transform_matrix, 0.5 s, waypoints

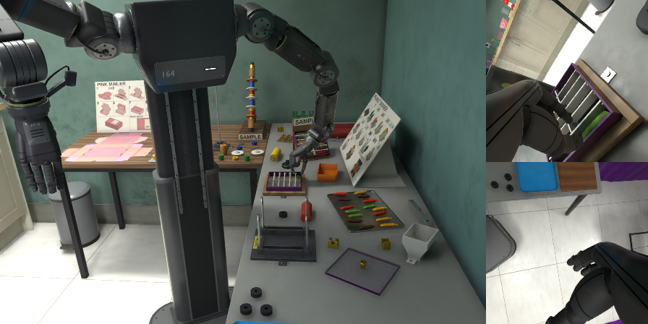R 420 -359 445, -70 -12 -71, 70 12 -71, 81, tips 13 -10 103, 18 89 104, 3 90 105, -11 90 102, -24 88 86. L -119 449 54, 24 -13 -96, 47 88 0, 9, tips 13 -24 105, 13 -55 105, 5 -37 62, -8 -34 55, -18 -33 50. Base. Camera 1219 -265 716, -87 32 -37, 36 93 -6
right matrix: -0.175 0.697 -0.695 0.420 0.985 0.125 -0.122 -0.359 0.002 -0.706 -0.708 0.445; gripper: 0.081; thumb: 0.013 -0.010 0.103; index: 0.018 0.089 0.104; middle: 0.003 0.090 0.105; ring: -0.011 0.090 0.102; little: -0.024 0.088 0.086
left matrix: -0.849 0.472 0.237 -0.119 0.454 0.882 -0.131 0.449 -0.271 -0.003 -0.963 0.054; gripper: 0.009; thumb: 0.013 -0.024 0.105; index: 0.013 -0.055 0.105; middle: 0.005 -0.037 0.062; ring: -0.008 -0.034 0.055; little: -0.018 -0.033 0.050
base: 0.000 0.000 0.000

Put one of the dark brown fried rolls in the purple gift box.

right matrix: -0.175 0.697 -0.696 0.421 0.985 0.125 -0.122 -0.359 0.002 -0.706 -0.708 0.445
left matrix: -0.689 0.705 0.171 -0.083 0.701 0.707 -0.091 0.457 -0.184 0.057 -0.981 0.095; index: 0.012 -0.055 0.105; little: -0.018 -0.033 0.049
